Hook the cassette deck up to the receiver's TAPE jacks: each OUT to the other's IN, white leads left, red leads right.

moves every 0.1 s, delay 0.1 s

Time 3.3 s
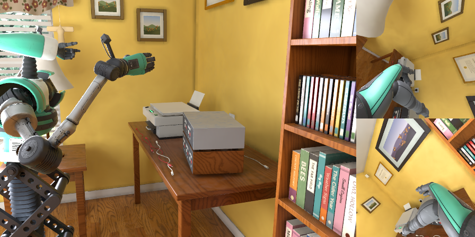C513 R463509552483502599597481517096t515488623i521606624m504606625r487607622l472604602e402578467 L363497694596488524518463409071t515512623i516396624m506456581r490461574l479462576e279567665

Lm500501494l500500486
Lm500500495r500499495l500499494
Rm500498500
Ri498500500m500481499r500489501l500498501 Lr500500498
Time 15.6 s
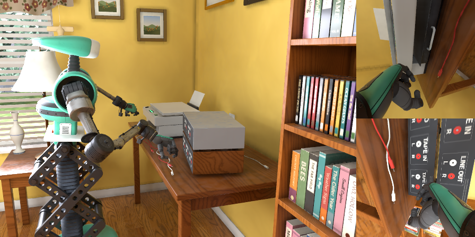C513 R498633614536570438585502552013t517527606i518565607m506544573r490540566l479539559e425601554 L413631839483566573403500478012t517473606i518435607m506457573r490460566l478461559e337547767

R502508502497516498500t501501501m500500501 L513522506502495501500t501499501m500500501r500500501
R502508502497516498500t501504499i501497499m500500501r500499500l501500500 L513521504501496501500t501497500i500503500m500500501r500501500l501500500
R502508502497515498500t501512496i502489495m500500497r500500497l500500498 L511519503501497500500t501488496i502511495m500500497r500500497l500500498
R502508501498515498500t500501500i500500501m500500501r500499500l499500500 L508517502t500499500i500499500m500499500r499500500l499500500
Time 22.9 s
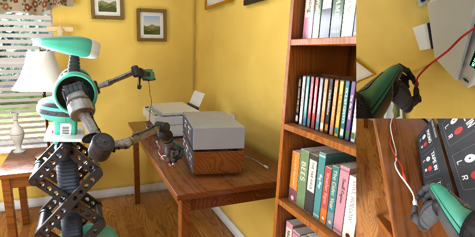C513 R499641620509597479546515588000t518536606i521557608m506545563r490543556l478542551e426598550 L455550803481526595402501480001t517466606i518444608m506455563r490457556l478458551e364566767

R499495505502482495500t501508496i499491495 L524467460511509501500
R499495505502483492500t501509495i499490494 L524468460511510501500
R499495505502484489500t501510495 L524468460510510501500
R500494505502486487500t501507497i501493496 L523469460510511501500
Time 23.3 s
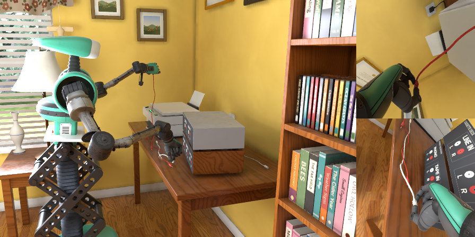C513 R499639622522596483527511596001t518535606i519558608m506545563r490543556l478542551e426596547 L464537788493513599400502493001t517466607i518444608m506455563r490457556l478458551e376567764

R499494505503487486500t501504498i500495498 L523469459510511501500
R499495505505489485500 L521471457510512500500i501506497
R499496504506490484500 L520473455510513499500i501505497e520493493
R501496504506491484500 L518476453509514498500e517493493
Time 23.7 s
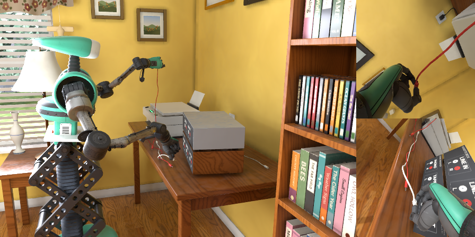C513 R500637625546589495509501600001t518535606i519557608m506545563r490543556l478542551e421594542 L475523769511498599401501511001t517466607i518444608m506455563r490457556l478458551e386565761

R501497504507493484500 L516477452508515498500i501506497
R503498504508496483500 L515479451507515498500i501505497
R504499504509498483500t500505497i501495497 L514480452507515498500i501506497
R506500505509499484500t500505498 L513482456507513498500i501505497
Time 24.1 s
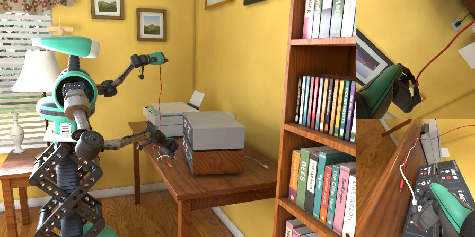C513 R502635627563577506502491600001t519535606i519557608m506545563r490543556l478542551e415594539 L482515751528489595404502529001t517466607i518444608m506455563r490457556l478458551e393563757

R509502506508498487500 L511485461506512498500i501506497
R512503506506496490500 L509489468505510498500i501505497
R514503507505493494500 L507491474504508498500
R513503506503493497500 L505494479503505499500
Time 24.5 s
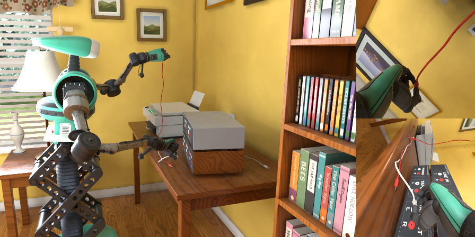C513 R506636630575565516495481598001t518535606i519557608m506545563r490543556l478542551e418592538 L486509736543480588410501544001t517466607i518443608m506455563r490457556l478458551e398562754

R511502502501496499500 L505496482502504499500
R506501501500497500500 L504497484502504500500
L503496484502504500500
L502496484502504499500
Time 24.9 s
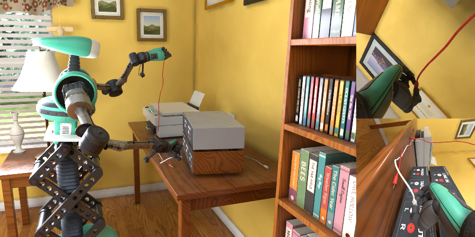C513 R510637631574563522489479597001t518535606i519557608m506545563r490543556l478542551e423587538 L489507728548477585413500549001t517466607i518443608m506455563r490457556l478458551e401561752

L503496485501504499500
L503496484501503499500
L503496484501503500500
L503497484501502500500e507495495
